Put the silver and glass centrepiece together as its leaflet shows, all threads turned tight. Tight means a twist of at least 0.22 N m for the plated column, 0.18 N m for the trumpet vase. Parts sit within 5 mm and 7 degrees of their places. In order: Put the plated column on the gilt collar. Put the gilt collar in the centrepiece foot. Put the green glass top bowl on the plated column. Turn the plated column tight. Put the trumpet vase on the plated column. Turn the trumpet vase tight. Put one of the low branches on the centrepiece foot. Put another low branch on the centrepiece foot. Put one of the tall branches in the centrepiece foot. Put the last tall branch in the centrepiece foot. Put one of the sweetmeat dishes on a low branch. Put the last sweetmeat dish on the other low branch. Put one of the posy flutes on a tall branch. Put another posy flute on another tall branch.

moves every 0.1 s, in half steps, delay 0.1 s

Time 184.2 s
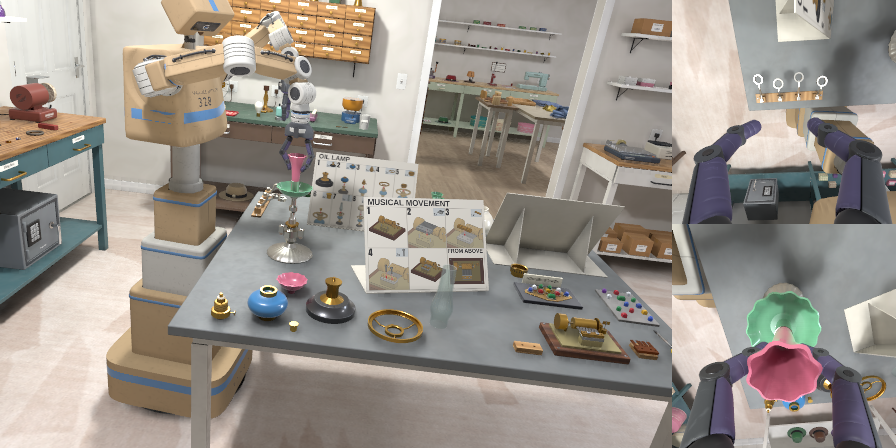C521 R479609663500600500597500477027t500477646i500521646e432526637 L460590783500600500492500400051t500535645i500466646e436506830

hold
hold
R496498499500492500500
R496498499500452500500
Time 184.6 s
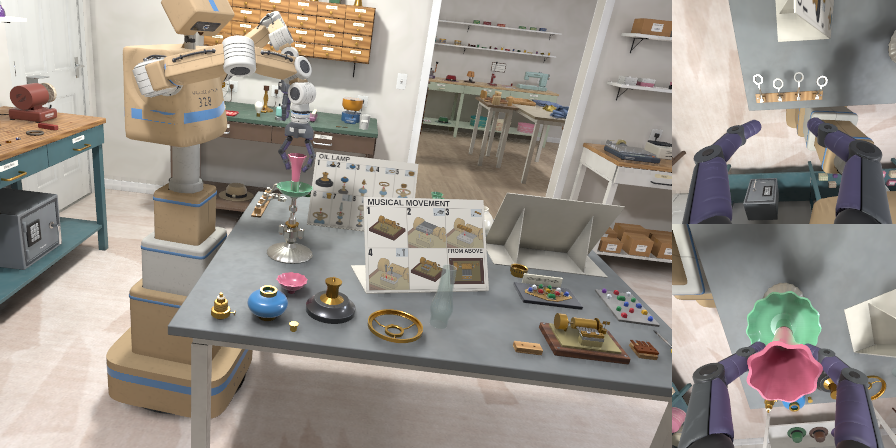C521 R479609663500600500597500477039t500472646i500527646e432526637 L460590783500600500491500400051t500535645i500466646e436506830

R496498499500410500500
R498496499499388498500e493478512
R498496499499382498500
R496496499500380500500
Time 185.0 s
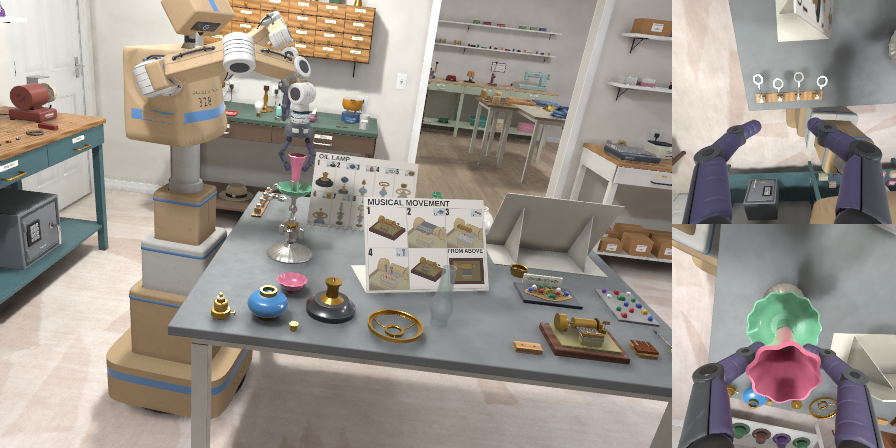C521 R479609663500600500595500531040t500471646i500528646e431523638 L460590783500600500492500400051t500535645i500466646e436507830

R496498499500380500500
R498498499500380500500e502498506
R498498499500382500500e505508503
R498498499500382500500
